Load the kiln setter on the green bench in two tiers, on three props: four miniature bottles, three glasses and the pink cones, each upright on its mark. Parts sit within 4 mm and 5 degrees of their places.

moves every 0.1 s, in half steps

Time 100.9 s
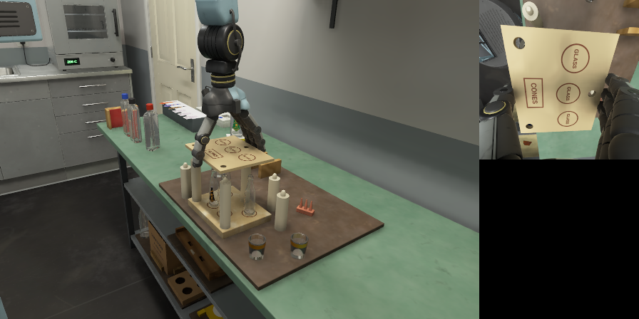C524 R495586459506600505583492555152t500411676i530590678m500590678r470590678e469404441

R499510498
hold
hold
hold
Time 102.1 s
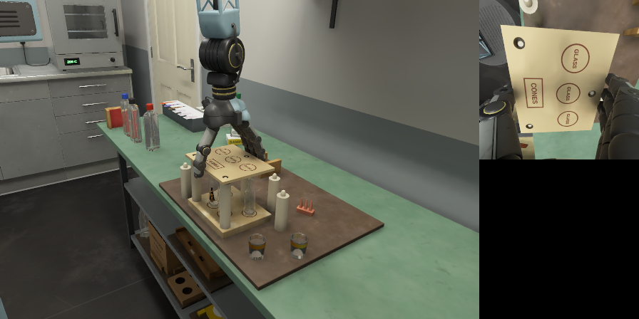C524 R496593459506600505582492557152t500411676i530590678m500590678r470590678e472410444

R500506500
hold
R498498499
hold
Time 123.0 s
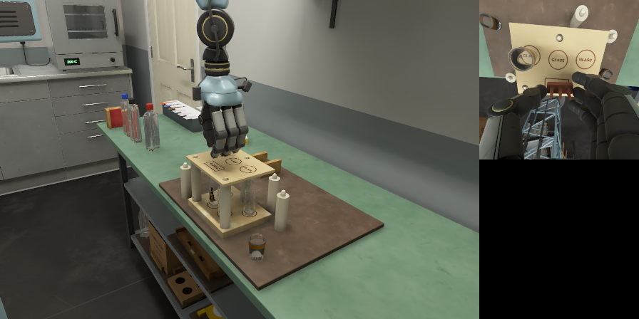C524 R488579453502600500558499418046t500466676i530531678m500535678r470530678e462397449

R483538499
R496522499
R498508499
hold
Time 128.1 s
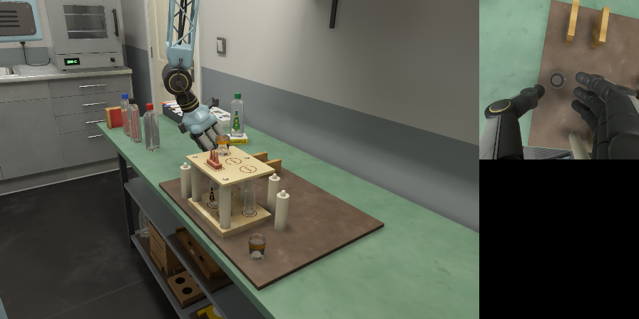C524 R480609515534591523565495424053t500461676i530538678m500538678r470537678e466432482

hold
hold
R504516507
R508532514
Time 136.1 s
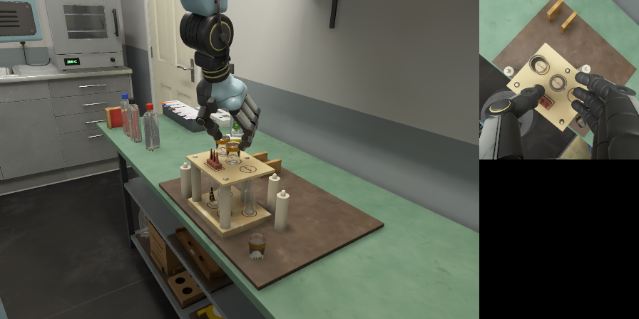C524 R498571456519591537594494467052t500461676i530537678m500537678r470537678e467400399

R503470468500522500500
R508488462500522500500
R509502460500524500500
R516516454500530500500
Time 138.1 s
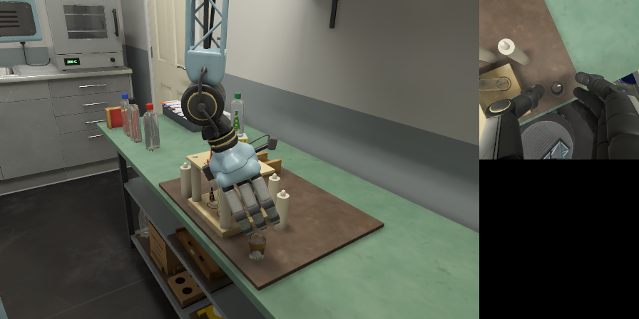C524 R514605411541591502513496401052t500461676i530537678m500537678r470537678e481424409

R499540502e515542510
R499520504e507522504
Re503508503
hold
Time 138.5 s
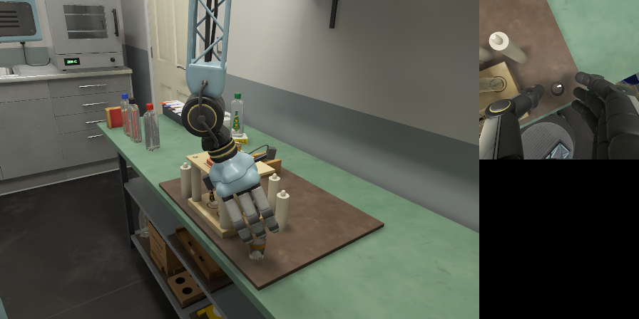C524 R514609412541591502513496401052t500461676i530537678m500537678r470537678e484430410

hold
R498516501
R498532501498500501500
R498548501
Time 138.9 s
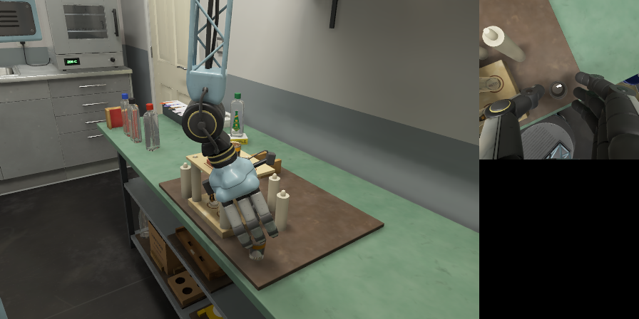C524 R514613412541591501513495401052t500461676i530537678m500537678r470537678e485433410

R500552500
R498546499
R500530500
R501514502
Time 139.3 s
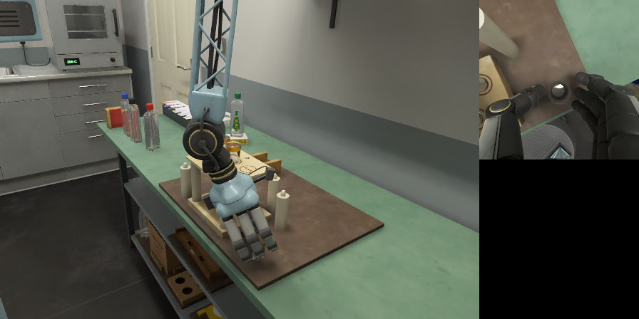C524 R514622412541591501513495401052t500461676i530537678m500537678r470537678e487442411

hold
hold
hold
Rt500503500i500496500m500497500r500496500
Rt500507500i500493500m500493500r500493500
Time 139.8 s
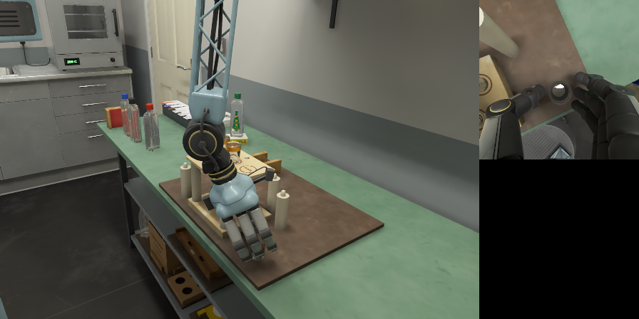C524 R514622412541591501513495401050t500462676i530535678m500536678r470535678e487443411

Rt500510500i500490500m500490500r500490500
Rt500505500i500495500m500495500r500495500
Rt500505500i500495500m500495500r500495500
Rt500501500i500500499m500500499r500500499
Rt500504498i500499499m500499499r500499499
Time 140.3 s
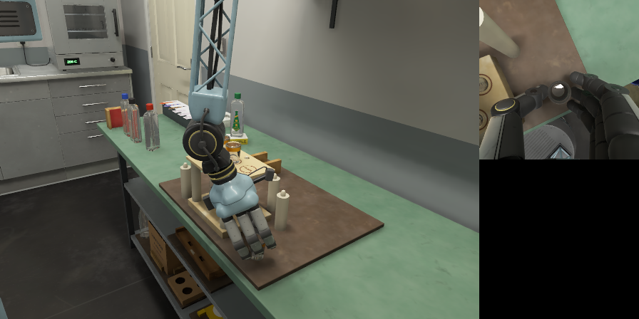C524 R514622412541591501513495401037t500469676i530527678m500529678r470528678e487443411

Rt500505498i500498499m500498499r500499499
hold
Rt500504499i500498500m500495499r500498500
hold
hold
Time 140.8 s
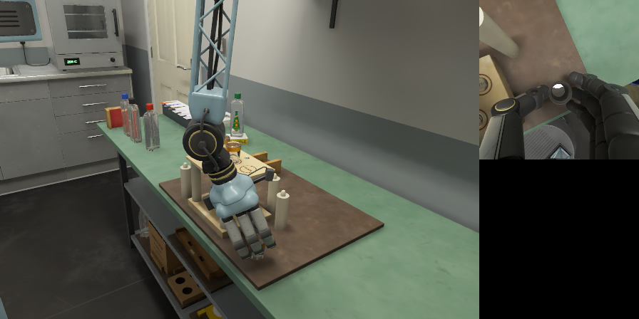C524 R514622412541591501513495401035t500471675i530525677m500530678r470526677e487443411

R499480498i500499500r500499500
R500456500t500504499r500499500
R500424500
R500402500m500494499
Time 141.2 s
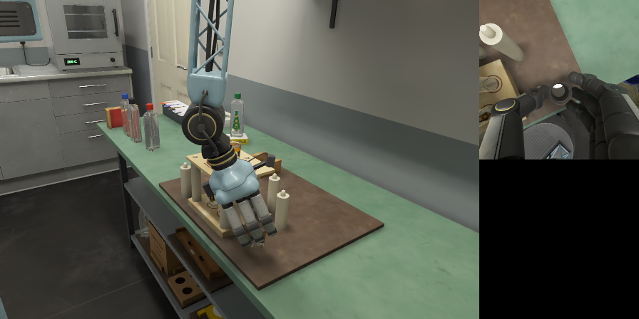C524 R514611412541591501513495401035t500471675i530525677m500530678r470525677e485434410

R499390504
R497388511500504500500
R495394533500514500500
R491406555500524500500r500499500
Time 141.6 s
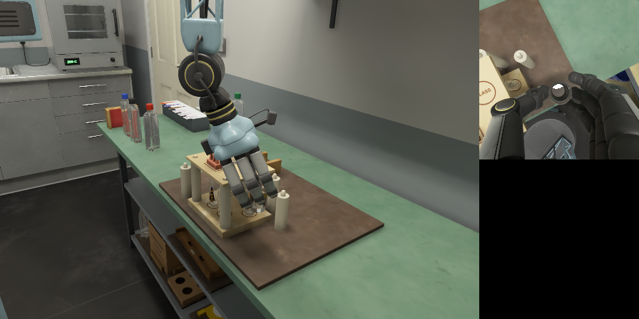C524 R513588416542591498507495400035t500471675i530525677m500530678r470525677e476412414

R491426574500528500500i500499500e456430597
R489444583500530500500e460448591
R490458584500530500500e466464583
R488470585500526500500e469474580
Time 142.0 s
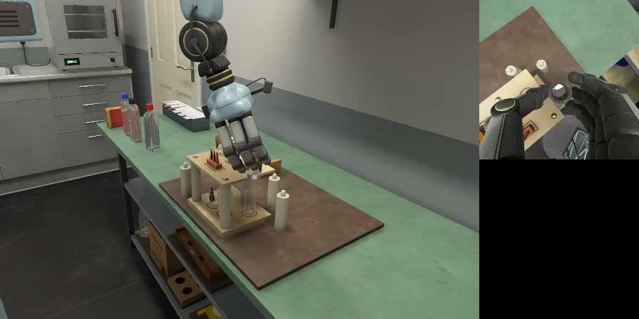C524 R511576433540591490485496401035t500471675i530524677m500530678r470524677e468400432

R487478583500524500500e471482579
R487490577500522500500e473494585
R491502567500518500500e477506586
R495518545498512501500e493520561
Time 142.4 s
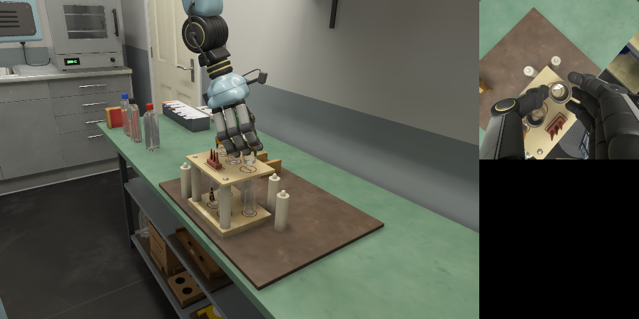C524 R509575448538591484471496404035t500471675i530524677m500530678r470524677e463398449

R499526523498506501500e509526529
R499520504e511518509
Re504506501
R498498501
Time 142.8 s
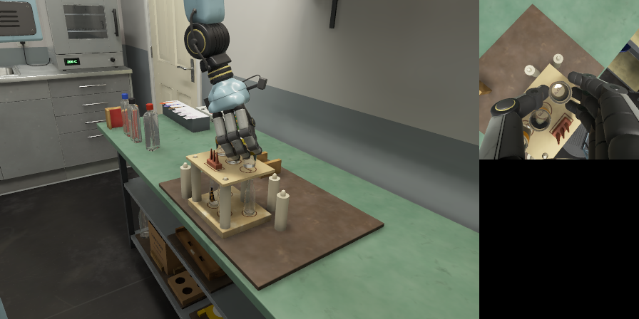C524 R509579449538591483470495405035t500471675i530524677m500530678r470524677e464402453

hold
hold
hold
R498506501
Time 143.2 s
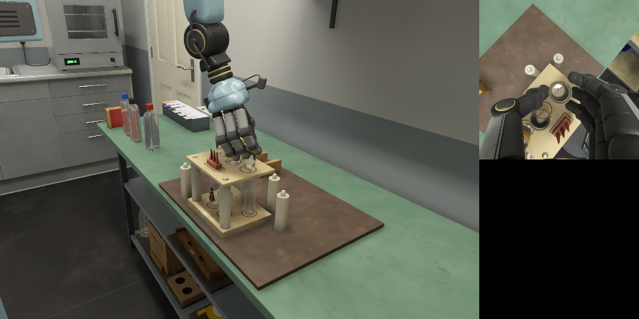C524 R509579450538591483470495405035t500471675i530524677m500530678r470524677e464402453

R496512499
R498516499501500502500
R499514498
R500508500
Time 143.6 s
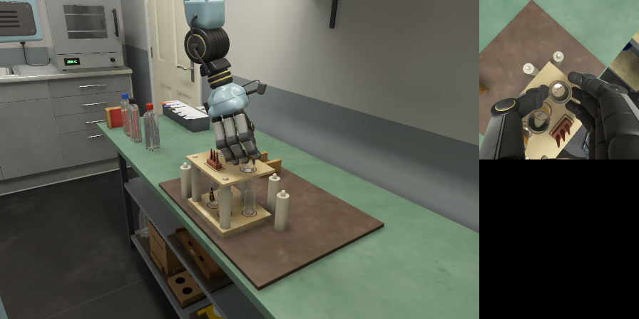C524 R508582449537591483470495405035t500471675i530524677m500529678r470524677e466404453

hold
Rt500504500m500494499
hold
Rt500503500m500495499
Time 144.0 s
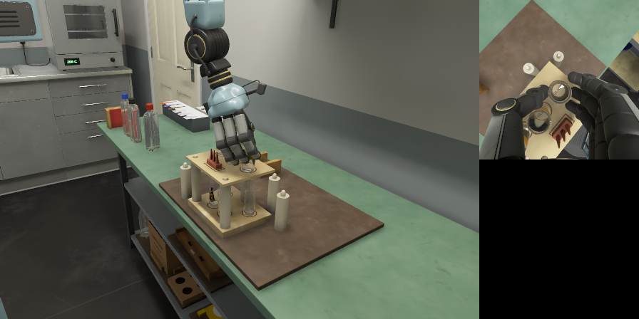C524 R508582450537591483470495405035t500471676i530524677m500529678r470524677e466404453

Rt500501499m500499500
Rt500500499m500501500
Rt500499499i500501500r500501500
Ri500502500m500501500r500502500
Rt500499500m500501500
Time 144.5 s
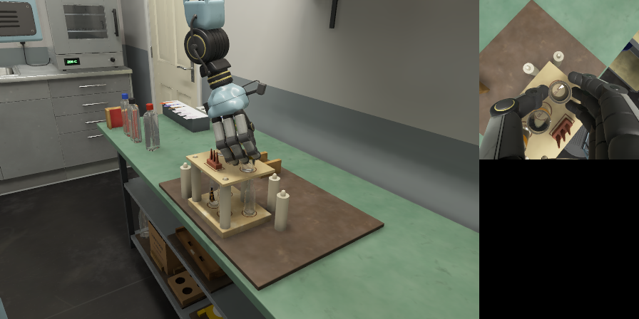C524 R508582450537591483470495405038t500470675i530525677m500531678r470525677e466404453

Rt500497500i500504500m500503500r500504500
Rt500493501i500509501m500507500r500509501
Rt500493501i500509501m500505500r500509501
Rm500502500
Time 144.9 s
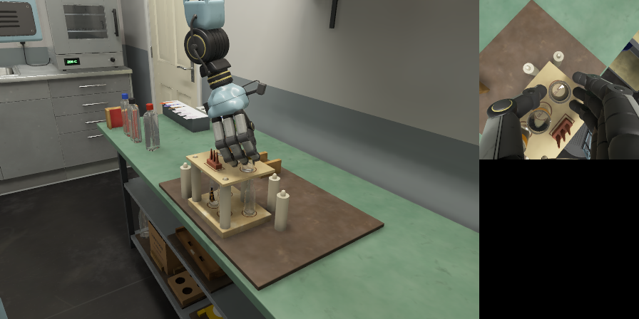C524 R508582449537591483470495405049t500464676i530533678m500536678r470533678e466404453

Ri500504500
Rt500498500r500502500
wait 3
R494486502
R487470504
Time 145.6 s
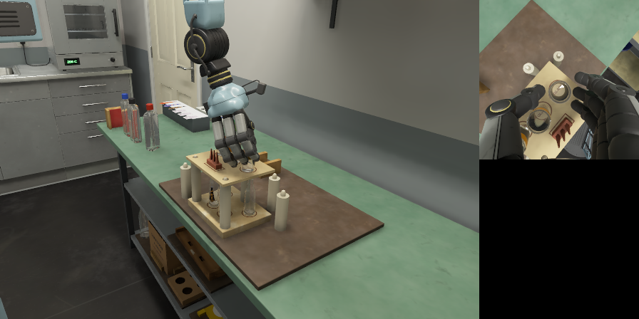C524 R508581450537591483470495405051t500462676i530536678m500536678r470536678e466403453

R477448507
R473430508
R479416506
R487410504
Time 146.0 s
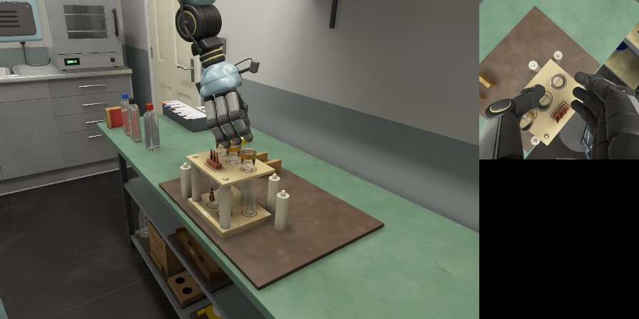C524 R503567451537591483470495405051t500462676i530536678m500536678r470536678e455391455

R493416504
R497428503
R500448500
R502466499
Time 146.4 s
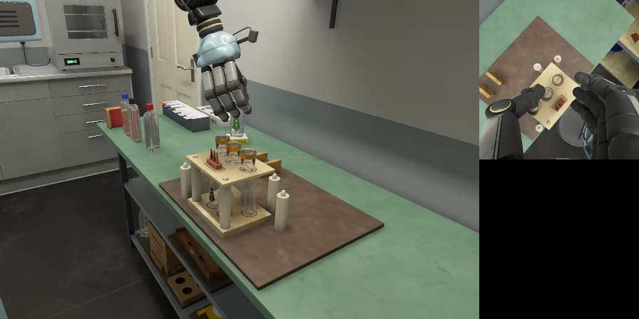C524 R502552452537591484470495405051t500462676i530536678m500536678r470536678e440379460

R502484499
R500494500
hold
hold
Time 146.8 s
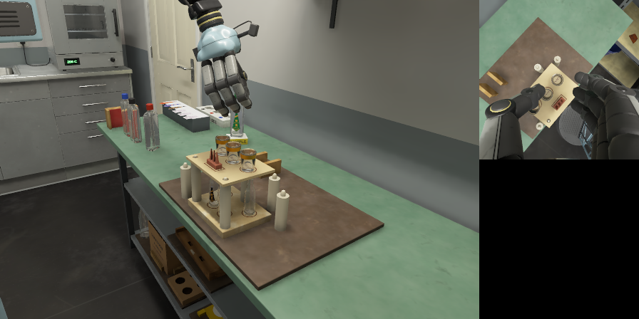C524 R502550452537591483470495405051t500462676i530536678m500536678r470536678e437377462

hold
hold
hold
hold
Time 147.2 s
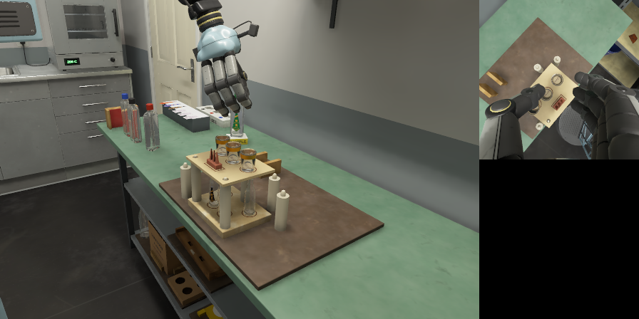C524 R502550452537591483470495405051t500462676i530536678m500536678r470536678e438377462

hold
hold
hold
hold
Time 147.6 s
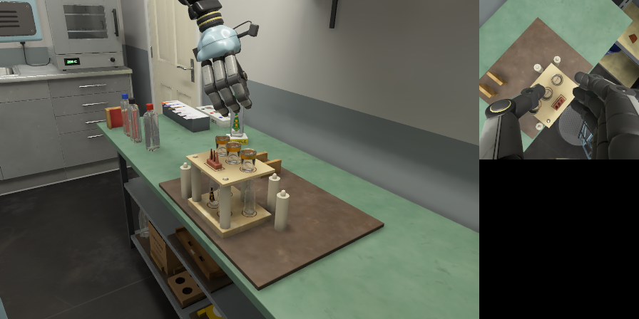C524 R502550451537591483470495405051t500462676i530536678m500536678r470536678e438377462

done
